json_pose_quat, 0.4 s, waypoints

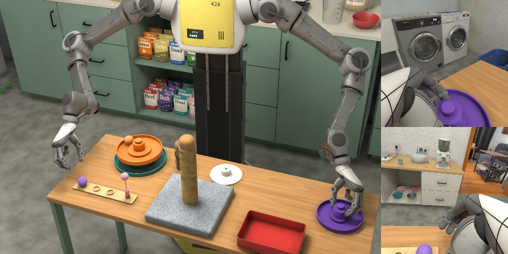R 592 -420 824, 24 37 -90, 86 -50 2, 44, tips 14 20 134, 25 80 136, 7 81 136, -11 44 71. L 581 562 759, 45 -24 -86, -48 -88 0, 40, tips 14 -23 134, 26 -79 135, 6 -78 135, -11 -44 67. Camera 1925 423 1988, -79 -23 -56, -24 97 -4
{"right": {"position": [0.592, -0.420, 0.824], "rotation": [0.105, -0.843, -0.488, -0.203], "gripper": 0.044, "thumb": [0.014, 0.020, 0.134], "index": [0.025, 0.080, 0.136], "middle": [0.007, 0.081, 0.136], "ring": [-0.011, 0.044, 0.071]}, "left": {"position": [0.581, 0.562, 0.759], "rotation": [0.063, 0.935, -0.238, 0.256], "gripper": 0.040, "thumb": [0.014, -0.023, 0.134], "index": [0.026, -0.079, 0.135], "middle": [0.006, -0.078, 0.135], "ring": [-0.011, -0.044, 0.067]}}

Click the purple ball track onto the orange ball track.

{"right": {"thumb": [0.013, 0.020, 0.134]}, "left": {"position": [0.578, 0.542, 0.781], "rotation": [0.067, 0.932, -0.249, 0.254], "gripper": 0.025, "thumb": [0.019, -0.066, 0.117], "index": [0.024, -0.055, 0.129], "middle": [0.006, -0.057, 0.127], "ring": [-0.011, -0.045, 0.062]}}
